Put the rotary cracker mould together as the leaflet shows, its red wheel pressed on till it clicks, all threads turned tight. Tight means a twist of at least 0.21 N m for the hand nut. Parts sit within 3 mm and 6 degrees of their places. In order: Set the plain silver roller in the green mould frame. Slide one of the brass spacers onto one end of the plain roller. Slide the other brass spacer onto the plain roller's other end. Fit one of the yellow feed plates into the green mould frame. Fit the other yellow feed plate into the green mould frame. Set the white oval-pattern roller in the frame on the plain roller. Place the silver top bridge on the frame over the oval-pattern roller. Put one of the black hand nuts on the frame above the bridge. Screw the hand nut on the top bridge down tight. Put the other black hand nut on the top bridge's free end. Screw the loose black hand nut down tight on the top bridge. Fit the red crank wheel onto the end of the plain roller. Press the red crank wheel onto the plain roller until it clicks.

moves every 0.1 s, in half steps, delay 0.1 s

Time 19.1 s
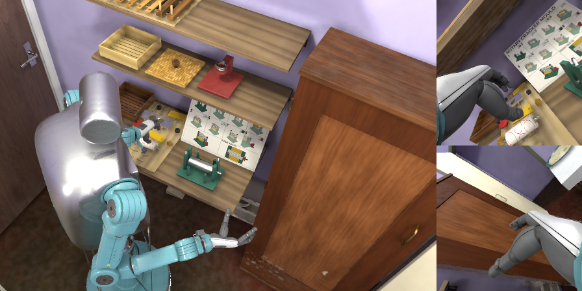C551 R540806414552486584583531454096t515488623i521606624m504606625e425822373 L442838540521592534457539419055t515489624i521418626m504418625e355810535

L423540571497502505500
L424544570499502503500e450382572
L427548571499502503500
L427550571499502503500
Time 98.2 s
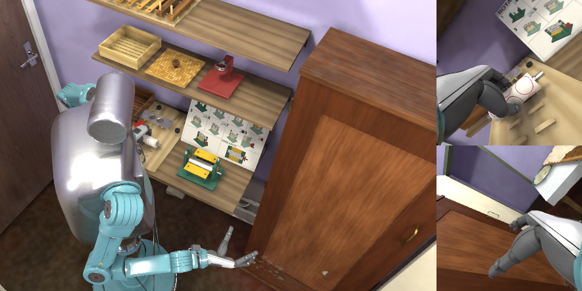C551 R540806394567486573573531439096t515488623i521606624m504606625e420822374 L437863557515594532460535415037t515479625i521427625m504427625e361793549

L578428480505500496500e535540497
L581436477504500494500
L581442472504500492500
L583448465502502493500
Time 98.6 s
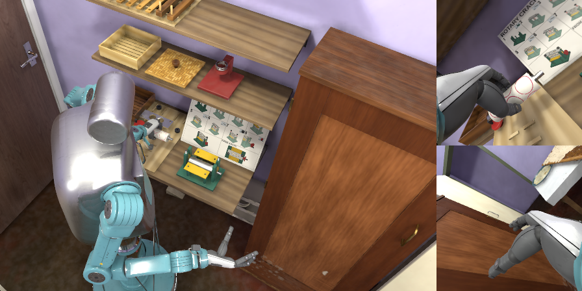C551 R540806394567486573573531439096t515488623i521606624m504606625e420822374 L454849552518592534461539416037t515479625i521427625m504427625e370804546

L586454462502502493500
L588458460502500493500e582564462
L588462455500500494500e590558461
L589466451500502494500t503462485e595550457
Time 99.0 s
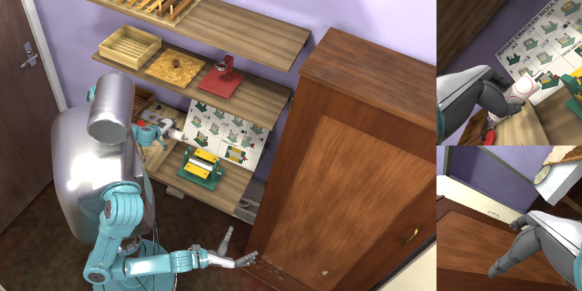C551 R540806394567486573573531439096t515488623i521606624m504606625e420822374 L470841545522591535463541417037t515479625i521427625m504427625e387818538

L588472449498502494500e594544447
L588478447e589540426
L586486441496500501500e586534412
L579498435496502506500e588522417
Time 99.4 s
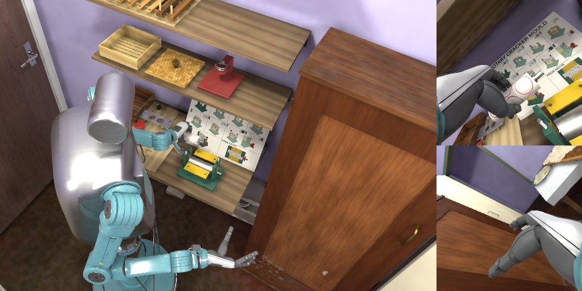C551 R540806394567486573573531439096t515488623i521606624m504606625e420822374 L489836534524591534463541417037t515479624i521427625m504427625e407826523

L574512431495502510500e584508431
L557526438496500512500e564500447
L533540453497500510500e534498463
L509538471498500507500
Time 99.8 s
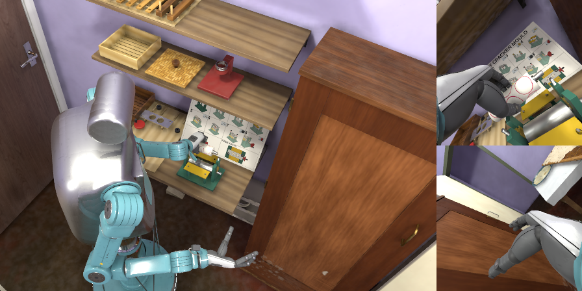C551 R541806394567486573573531439096t515488623i521606624m504606625e420822374 L503840521517593531460536416037t515479624i521427625m504427625e421827511

L500520487
hold
Lt502462485
hold
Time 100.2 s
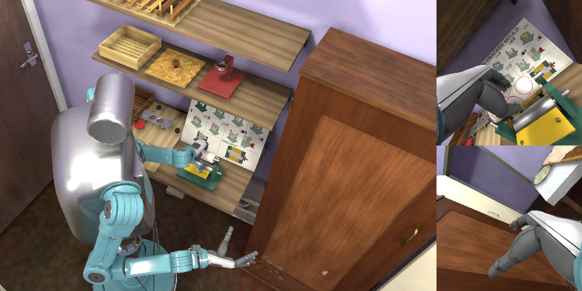C551 R540806394567486573573531439096t515488623i521606624m504606625e420822374 L504844518515594531459534415037t515479624i521427625m504427625e421827510

hold
L500506500
L500512500501502502500
L498514501
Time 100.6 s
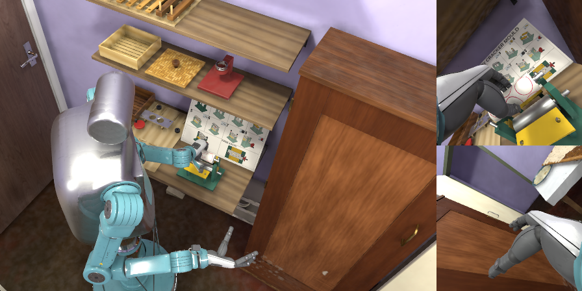C551 R540806394567486573573531439096t515488623i521606624m504606625e420822374 L504845518515594531459534415037t514479624i521427625m504426625e420827510

L498512501
L500510500
L500510500
L500512500
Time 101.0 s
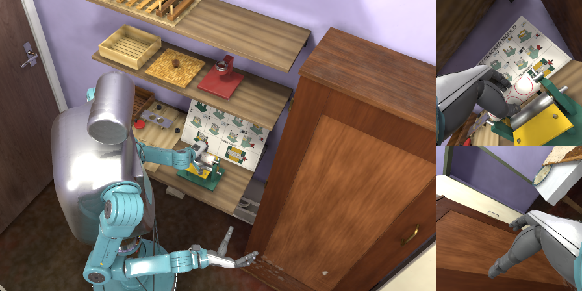C551 R540806394567486573573531439096t515488623i521606624m504606625e420822374 L503848519515594531458534416037t514479624i521427625m504426625e419827510

L500514500
L500516500
L499520498
L499518498
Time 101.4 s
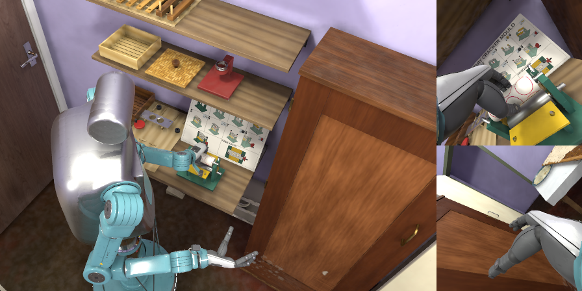C551 R540806394567486573573531439096t515488623i521606624m504606625e420822374 L503852519515594531458534416037t514478624i521427625m504426625e419827510

L499512498
L500508500
L500506500
hold
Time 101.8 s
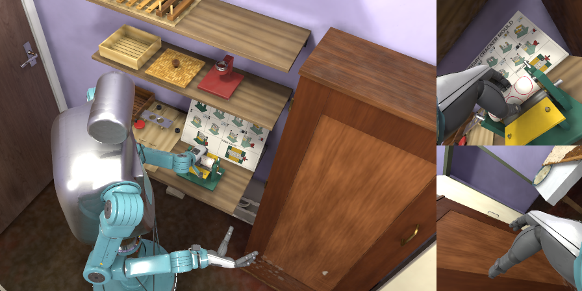C551 R540806394567486573573531439096t515488623i521606624m504606625e420822374 L504855519515594531459534416037t514478624i520427625m504426625e418828510

hold
hold
L500500500t501480495i500513497m501508498
Lt500501500i500501500m500501500
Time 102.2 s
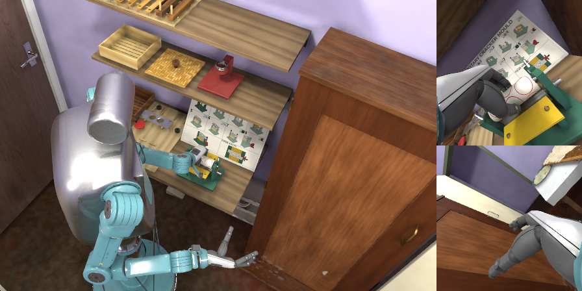C551 R540806394567486573573531439096t515488623i521606624m504606625e420822374 L504855519515594531458534416037t514479624i521427625m504426625e418828510

Li500499500m500499500
Lt500501500i500498500m500498500
Lt500500499i500498500m500497500
Lt500501500i500497500m500497500
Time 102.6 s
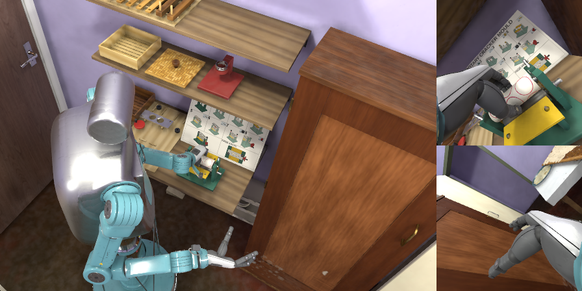C551 R540806394567486573573531439096t515488623i521606624m504606625e420822374 L504855519515594531458534416042t514482624i521425625m504425626e418828510

Lt500509500i500492500m500493500
Lt501508500m500495500
Lt501505500i500496500
Lt501500500i500501500
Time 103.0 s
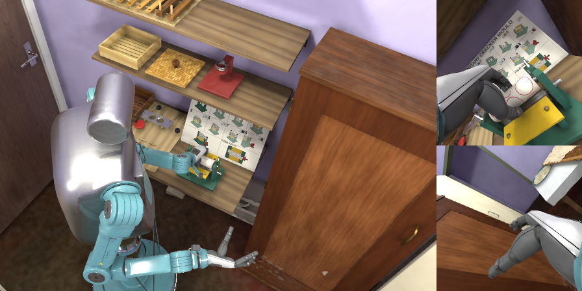C551 R540806394567486573573531439096t515488623i521606624m504606625e420822374 L504855519515594531458534416056t515489624i521418625m504419626e418828510

L497482497i500501500
L494450494499500498500
L489430510500500494500e501500515
L484430548501500489500e488498540
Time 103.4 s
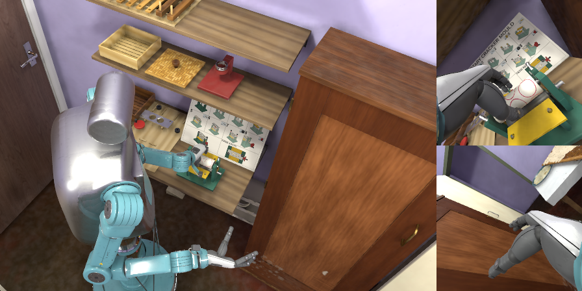C551 R540806394567486573573531439096t515488623i521606624m504606625e420822374 L503848518516594531459534416055t515488624i521418625m504418626e418828511

L476446578502500489500e469496557
L466466592503500490500e452492565
L458482594504500492500e440488567
L452494594503498495500e431484565
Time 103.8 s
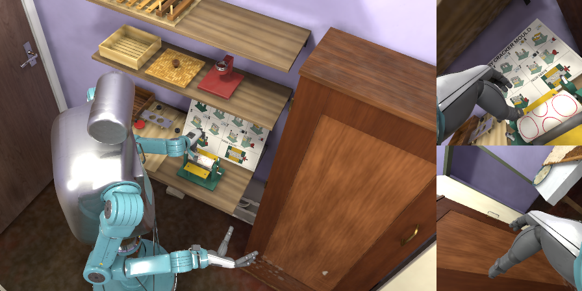C551 R540806394567486573573531439096t515488623i521606624m504606625e420822374 L496838537523592532461539416055t515488624i521418625m504418626e409826524

L447504594e426476563
L445512593502500499500e423470560
L443518589503500501500e422464556
L440522586503500503500e427458552
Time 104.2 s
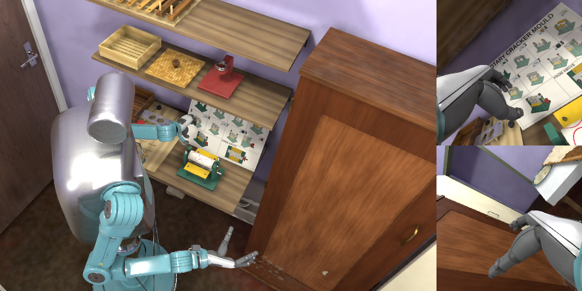C551 R540806394567486573573531439096t515488623i521606624m504606625e420822374 L486839554524591533462540417055t515488624i521418625m504418626e393820537

L440526584501500504500e429454547
L439530582500498506500e432450542
L436532581498498507500
L436532579498498507500
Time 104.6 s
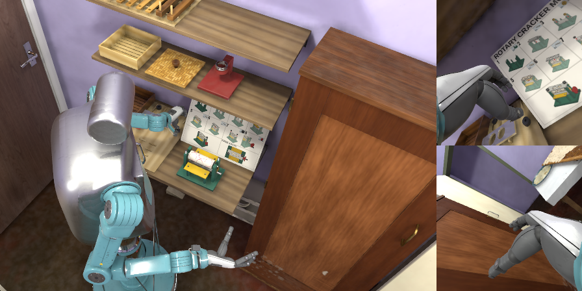C551 R540806394567486573573531439096t515488623i521606624m504606625e420822374 L473845572521592533461539417055t515488624i521418625m504418626e378809546

L433536577496500508500
L432538574492500509500e453444529
L429540571491500510500e458442527
L428540567489500510500e465444522
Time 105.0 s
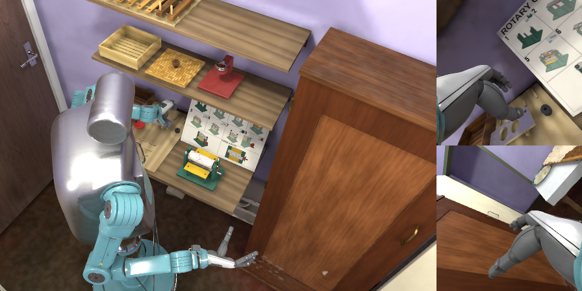C551 R540806394567486573573531439096t515488623i521606624m504606625e420822374 L458853587516594529459533415055t515488624i521418625m504418626e368797551

L428536556486498509500e470450517
L434532541485498507500e475456513
L451524525489500506500
L476510510495500504500
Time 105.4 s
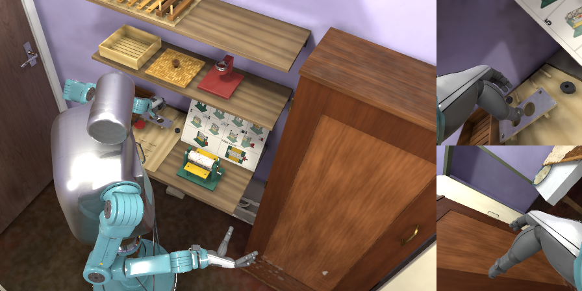C551 R540806394567486573573531439096t515488623i521606624m504606625e420822374 L443861598510598519457521412055t515488624i521418625m504418626e362788554

hold
hold
hold
hold
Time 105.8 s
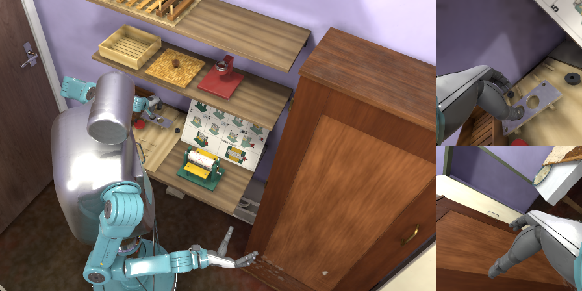C551 R540806394567486573573531439096t515488623i521606624m504606625e420822374 L442861598509598518457521412055t515488624i521418625m504418626e362788554

L501516502491500503500t500503500i501497500m500498500
L503530503482500508500t500508500i501492500m500492500
L504534505479500511500i500493500
L501534504480500511500
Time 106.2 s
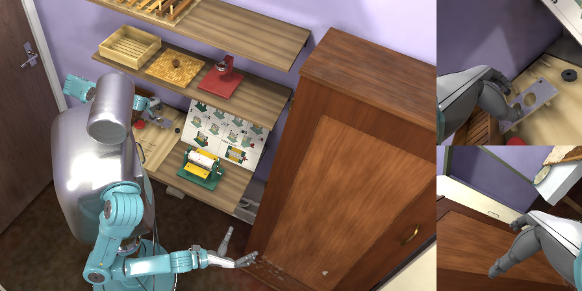C551 R540806394567486573573531439096t515488623i521606624m504606625e420822374 L442866598504600508457509410067t515494624i521412625m504412626e366786559

L501534502484500508500
L500534500489500506500
L500532500
L500528500
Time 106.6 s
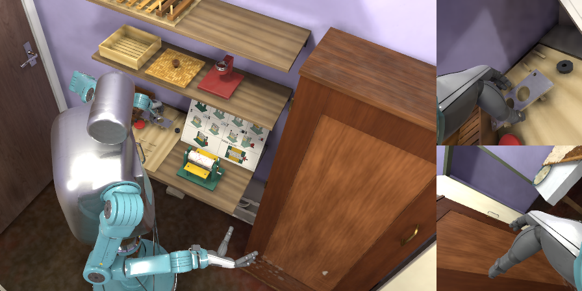C551 R540806394567486573573531439096t515488623i521606624m504606625e420822374 L442874598500600500456500410070t515495624i521411625m504411626e371787561

L500516500
L500506500
hold
hold
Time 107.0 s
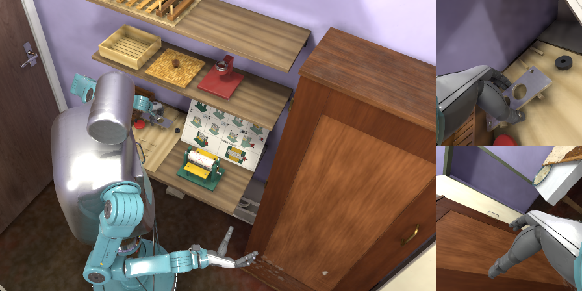C551 R540806394567486573573531439096t515488623i521606624m504606625e420822374 L442875598500600500456500410070t515495624i521411625m504411626e371789560

hold
Lt500494500i500505500m500505500
hold
Lt500494500i500505500m500505500
Lt500495500i500505500m500505500
Lt500496500i500505500m500505500
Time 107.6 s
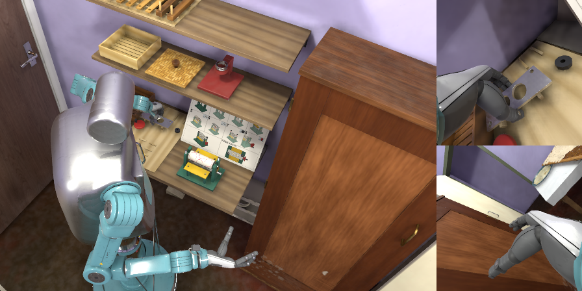C551 R540806394567486573573531439096t515488623i521606624m504606625e420822374 L442875598500600500456500410057t515489624i521417625m504416626e371789560

Lt500496500i500501500m500506499
Lt500495500i500503500m500502499
Lt501481498i500511499m501505499
Lt502469494i500519497m501509498
Lt502467492i500521496m501511497
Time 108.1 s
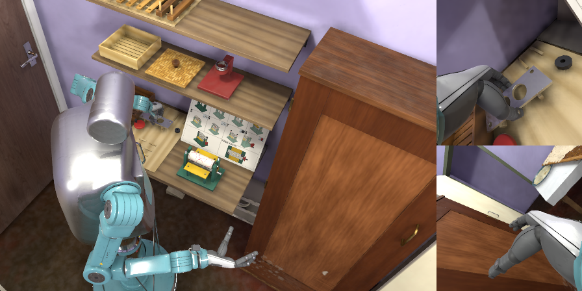C551 R540806394567486573573531439096t515488623i521606624m504606625e420822374 L442875598500600500457500410052t515486624i521419625m504418625e371789560

L503480495502500499500t502467492i499523496m500513497
L506446487507500496500m500514497e481470506
L516422467516500492500
L526420440525502487500
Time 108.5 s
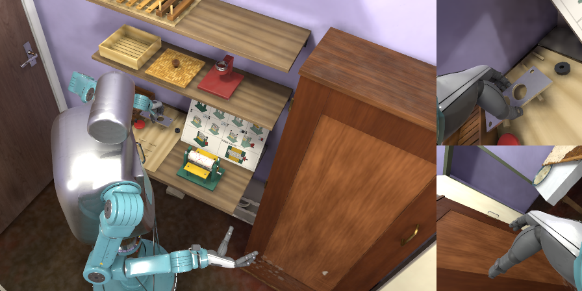C551 R540806394567486573573531439096t515488623i521606624m504606625e420822374 L444866595502600506456506410052t515486625i521420625m504419625e368786560

L533426421528500482500
L534434413525500481500e478542448
L537444409521500480500e490546453
L538450407514502478500e497548453
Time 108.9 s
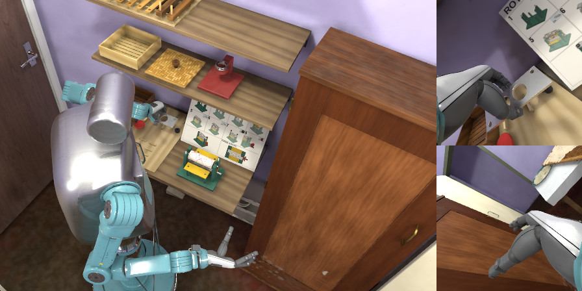C551 R540806394567486573573531439096t515488623i521606624m504606625e420822374 L453851576517595525459530414052t515486625i521420625m504419625e363794549

L540454406508502480500e505550454
L541456404504502482500e514550455
L544460405499504485500e526554458
L546464406494504489500t503466492m500512498e538558456
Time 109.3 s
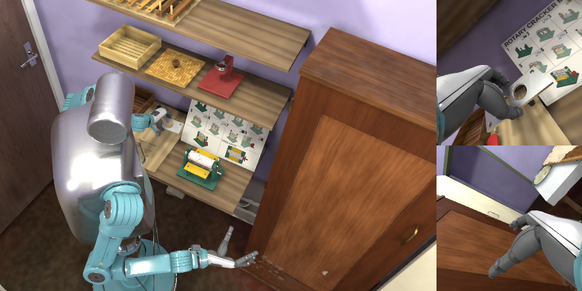C551 R540806394567486573573531439096t515488623i521606624m504606625e420822374 L461842558528592527462537415052t515486625i521420625m504419625e365805540

L551466407489502493500e552562455
L555470407484502497500e570564451
L560474410482504504500e590568446
L565476412482504508500e609564440
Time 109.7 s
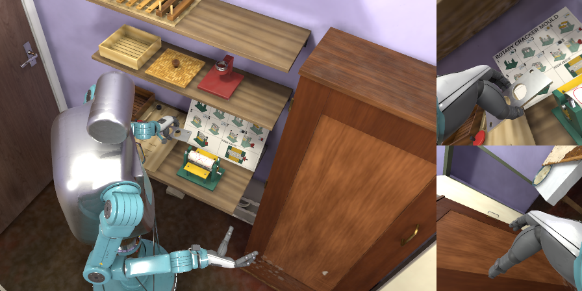C551 R540806394567486573573531439096t515488623i521606624m504606625e420822374 L472836539531593518461530413052t515487625i521420625m504419626e380819529

L573482416484502514500e629556431
L581490422484502520500e640542421
L592498435483502525500
L602508451484500529500
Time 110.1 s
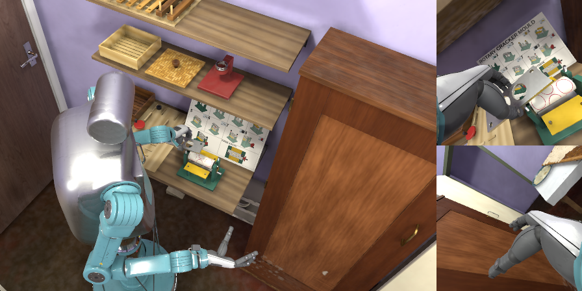C551 R540806393567486573573531439096t515488623i521606624m504606625e420822374 L489834522518598506458513410052t515486625i521420625m504419626e409828514

L594522472489500529500
L573532492493502523500
L546530504496500514500
L519516506
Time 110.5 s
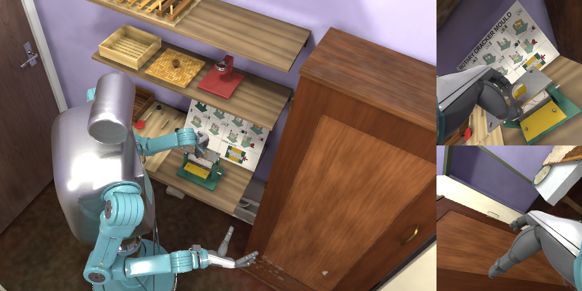C551 R540806394567486573573531439096t515488623i521606624m504606625e420822374 L504840518500600500456500410052t516486625i521420625m504419626e429825508

L503504501500500500500
hold
hold
hold
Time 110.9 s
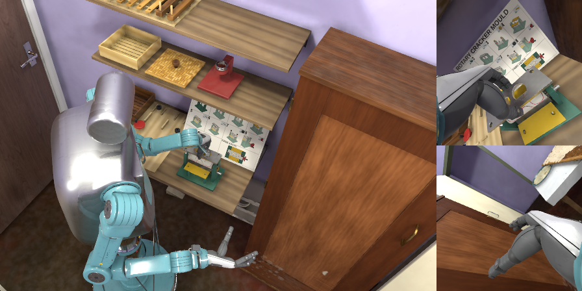C551 R540806394567486573573531439096t515488623i521606624m504606625e420822374 L504841519500600500456500410052t516486625i521420625m504419626e429825508

L501500502
L501504502498502501500
L500508500
L498510501499502503500
L498512501
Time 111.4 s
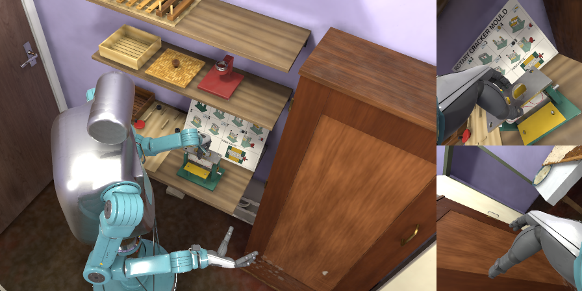C551 R540806394567486573573531439096t515488623i521606624m504606625e420822374 L504842519499600499456499410052t516486625i521420625m504419626e429825509

L500512500
L500512500
L500510500
L500510500
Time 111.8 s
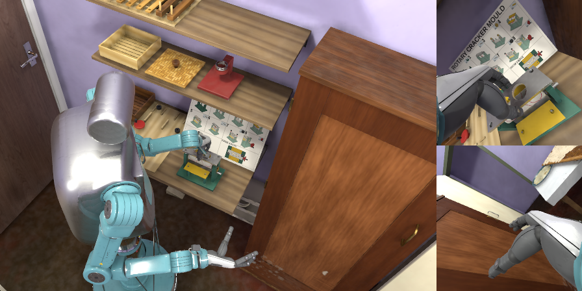C551 R540806394567486573573531439096t515488623i521606624m504606625e420822374 L504845519498600499455499411052t516486625i521420625m504419626e428826508

L500510500
L500510500
L500510500
L500510500
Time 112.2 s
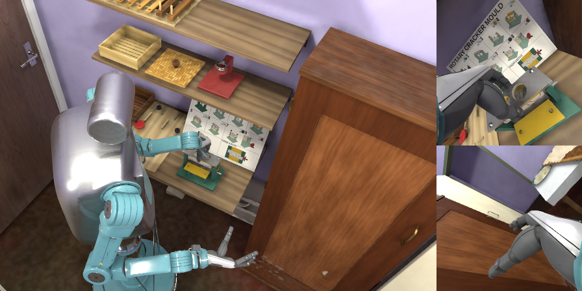C551 R540806394567486573573531439096t515488623i521606624m504606625e420822374 L504847519498600499455499411052t516486625i521420625m504419626e427826508

L500508500t502466491i500522496
hold
hold
Lt501477496i500514498m500508499
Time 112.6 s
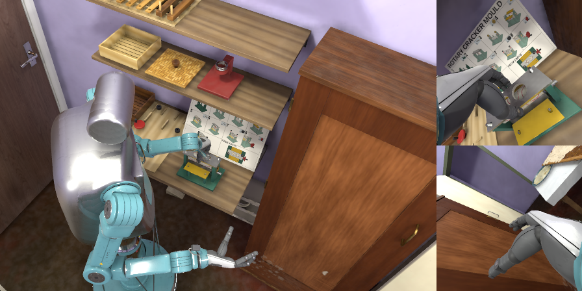C551 R540806394567486573573531439096t515488623i521606624m504606625e420822374 L504848519499600500455499411053t515487625i521419625m504419626e426826508

Lt500495500i500503500m500502500
Lt500501500i500499500m500499500
Lt500501500i500499500m500499500
Lt500501500i500498500m500498500
Lt500502500i500498500m500498500
Lt500507500i500493500m500493500
hold
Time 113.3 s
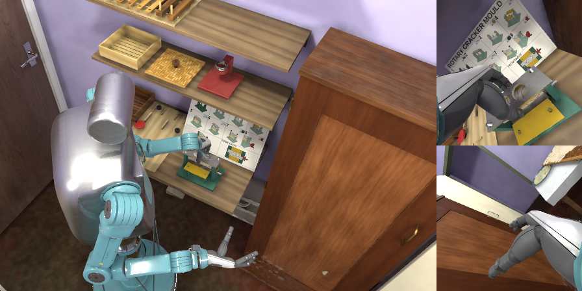C551 R540806394567486573573531439096t515488623i521606624m504606625e420822374 L504848519499600499455499411065t516493625i521413626m504413626e426826508

Lt500504500i500497500m500497500
Lt500500499
L496490501501500497500t500499500i500501500
L481462506504500492500e488502515
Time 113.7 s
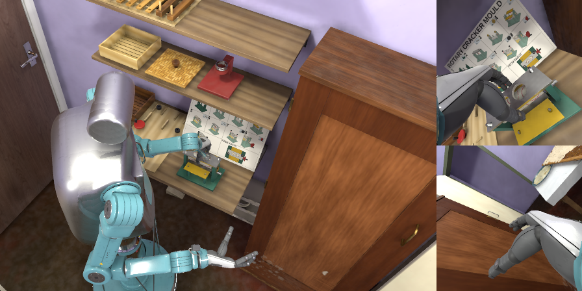C551 R540806394567486573573531439096t515488623i521606624m504606625e420822374 L504848519499600500455499411068t516494624i521412626m504412626e426826508

L462440519506500487500m500501499
L441446543511498482500
L427464565512498479500
L424482581513498483500
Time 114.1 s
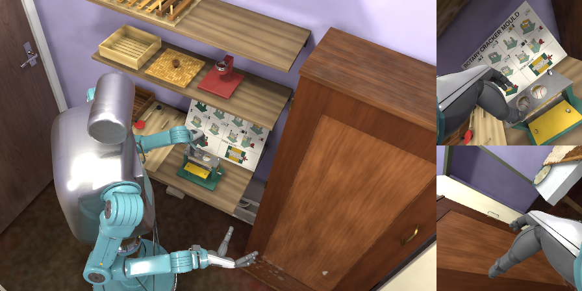C551 R540806393567486573573531439096t515488623i521606624m504606625e420822374 L491837529513599507457512411067t516494625i521412626m504413625e414827515

L431496589513496489500e402490559
L439508595513496496500e410482560
L446516596510498499500e417476555
L450526597508498504500e427472548
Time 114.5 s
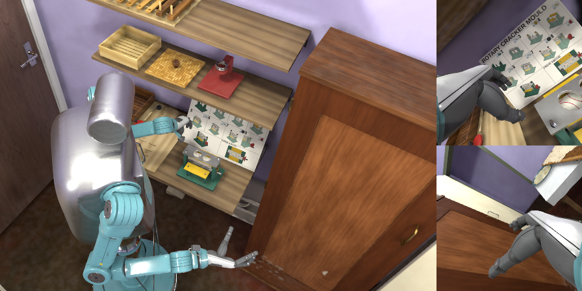C551 R540806394567486573573531439096t515488623i521606624m504606625e420822374 L480838547517598515459520411067t516494625i521412626m504413625e394824527

L457534597506498506500e441468543
L463542597504496507500e452468539
L469550597503496508500
L478562592500498506500
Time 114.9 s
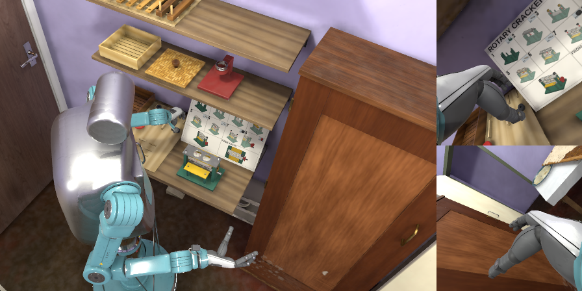C551 R540806394567486573573531439096t515488623i521606624m504606625e420822374 L472847568511598518460521411067t516494625i521412626m504413625e384818535

L488568582502498506500
L497566566
L505554545
L503530522
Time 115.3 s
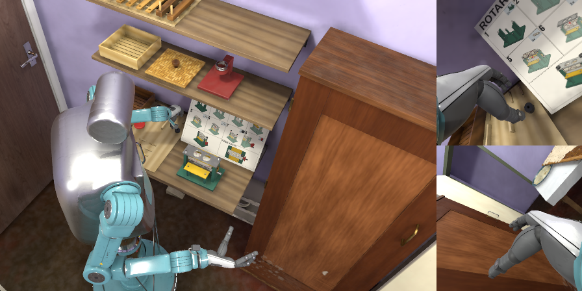C551 R540806394567486573573531439096t515488623i521606624m504606625e420822374 L471860582509598519460521411067t516494625i521412626m504413625e384816538

L502510506
hold
hold
hold
L500512500494500502500t500498500i500503500m500504501
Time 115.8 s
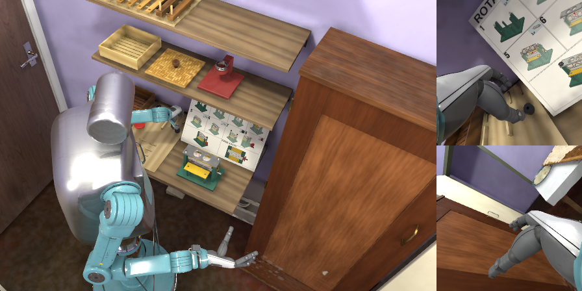C551 R540806394567486573573531439096t515488623i521606624m504606625e420822374 L471861583509598519460521411067t516494625i521412626m504413625e384817538

L501522502489500506500t500492500i500509500m500509501
L501530504485500507500t500490500i500511500m500512500e514496516
L503534501484500508500t499490500i500511500m500506500
L501532502484500508500t499497500i500505500m500505500
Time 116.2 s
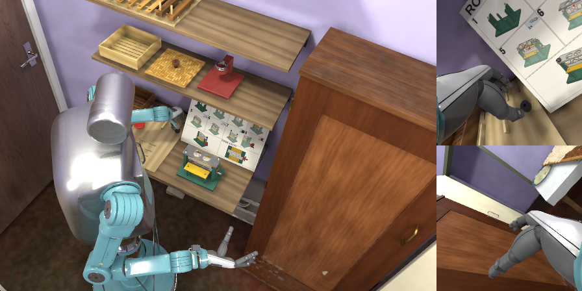C551 R540806394567486573573531439096t515488623i521606624m504606625e420822374 L471866583505599511459512410049t516487625i521422626m504423626e387816540

L501528502485500507500t500497500i500503500
L501528502489500506500t500497500
L501526502492500503500t500497499i500503499m500502499
L500526500t501490498i500507499m500504499
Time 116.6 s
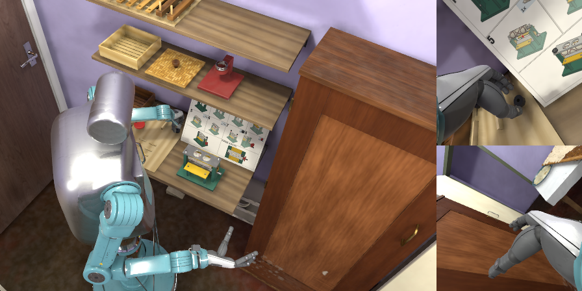C551 R540806394567486573573531439096t515488623i521606624m504606625e420822374 L471873583500600501459502409041t515482625i521426626m504426626e390816542

L500524500498500501500t500499500i500499500m501500500
L500522500i500498500m500499500
L500516500
L500508500i500499500m500499500
